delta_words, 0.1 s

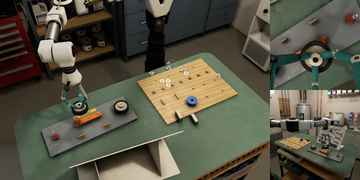R -282 928 778, 4 99 -11, -84 9 54, 23, tips 0 -16 199, 16 10 199, -16 10 199. Base. Camera 1066, -2 73 68, 100 2 0

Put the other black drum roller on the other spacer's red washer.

R right 2 up 1 away 1 close 15t499512496i482492493m520488492 B500477501
